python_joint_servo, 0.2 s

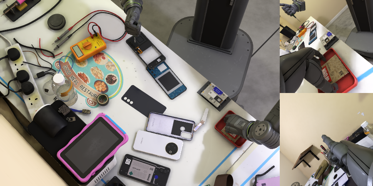R joints 15 81 -70 132 86 52 48, 387 -186 227, 42 90 11, 89 -43 15, 0, tips 59 78 67, 19 36 49, 5 34 43, -10 34 39, -23 30 41. L joints 69 31 -97 50 127 -72 -108, 536 191 15, 0 0 -100, 41 91 0, 44, tips 12 0 102, 12 -79 103, 5 -36 58, -8 -35 51, -18 -33 46. Torso joints 718. Base. Camera 1045 67 1380, -36 -16 -92, -34 94 -3
right.servo_j([0.254, 1.405, -1.214, 2.302, 1.508, 0.911, 0.834])
right.gripper.move(0.000)
right.move_thumb(0.059, 0.078, 0.067)
right.move_index(0.019, 0.036, 0.049)
right.move_middle(0.005, 0.034, 0.043)
right.move_ring(-0.010, 0.034, 0.039)
right.move_little(-0.023, 0.030, 0.041)
left.servo_j([1.211, 0.538, -1.696, 0.874, 2.209, -1.263, -1.888])
left.gripper.move(0.044)
left.move_thumb(0.012, 0.000, 0.102)
left.move_index(0.012, -0.079, 0.103)
left.move_middle(0.005, -0.036, 0.058)
left.move_ring(-0.008, -0.035, 0.051)
left.move_little(-0.018, -0.033, 0.046)
torso.move(0.718)
base.move(0.000, 0.000, 0.000)

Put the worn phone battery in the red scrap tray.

right.move_thumb(0.054, 0.081, 0.067)
right.move_index(0.019, 0.037, 0.047)
right.move_middle(0.005, 0.037, 0.044)
right.move_ring(-0.010, 0.035, 0.039)
right.move_little(-0.024, 0.031, 0.040)
left.servo_j([1.227, 0.556, -1.693, 0.907, 2.205, -1.268, -1.866])
left.gripper.move(0.046)
left.move_thumb(0.012, 0.001, 0.102)
left.move_middle(0.005, -0.036, 0.061)
left.move_ring(-0.008, -0.035, 0.054)
left.move_little(-0.018, -0.033, 0.047)
